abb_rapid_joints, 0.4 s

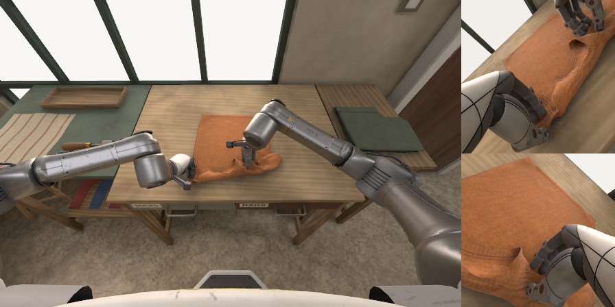R joints 43 31 -47 97 -145 88 -127, 563 -62 826, -26 -2 -97, 97 5 -26, 23, tips 15 30 134, 25 69 136, 6 70 135, -12 70 132. L joints 39 55 -60 121 -151 67 -120, 495 155 822, 0 0 -100, -96 26 0, 17, tips 16 -34 134, 25 -67 135, 6 -67 135, -12 -64 132. Torso joints 763. Base. Head 0 53. Camera 130 1 1454, 60 0 -80, 0 -100 0
T_ROB_R: MoveAbsJ [43.4,31.0,-47.1,96.9,-144.7,87.6,-127.1], vmax, fine, tool0;
T_ROB_R: g_MoveTo 23.0;
T_ROB_R: Set_thumb [15.2,30.2,133.9];
T_ROB_R: Set_index [25.1,68.6,135.5];
T_ROB_R: Set_middle [6.4,70.2,135.0];
T_ROB_R: Set_ring [-11.7,69.6,131.5];
T_ROB_L: MoveAbsJ [39.0,55.2,-59.7,120.9,-151.5,66.6,-119.6], vmax, fine, tool0;
T_ROB_L: g_MoveTo 16.9;
T_ROB_L: Set_thumb [15.8,-33.5,133.8];
T_ROB_L: Set_index [24.9,-66.5,135.3];
T_ROB_L: Set_middle [6.5,-66.6,135.0];
T_ROB_L: Set_ring [-11.6,-63.7,131.8];
Set_torso [763.3];
Set_base [0.0,0.0,0.0];
Set_head [0.1,52.6];

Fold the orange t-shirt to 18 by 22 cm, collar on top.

T_ROB_R: MoveAbsJ [43.3,31.0,-47.2,97.0,-144.9,87.5,-127.0], vmax, fine, tool0;
T_ROB_R: g_MoveTo 10.8;
T_ROB_R: Set_thumb [16.5,35.4,133.9];
T_ROB_R: Set_index [25.1,59.4,135.1];
T_ROB_R: Set_middle [6.4,63.7,135.0];
T_ROB_R: Set_ring [-11.7,59.9,131.6];
T_ROB_L: MoveAbsJ [39.0,55.1,-59.8,120.8,-151.6,66.6,-119.5], vmax, fine, tool0;
T_ROB_L: g_MoveTo 5.8;
T_ROB_L: Set_thumb [16.0,-38.0,133.9];
T_ROB_L: Set_index [24.9,-58.2,135.4];
T_ROB_L: Set_middle [6.5,-60.0,135.0];
T_ROB_L: Set_ring [-11.6,-54.1,131.3];
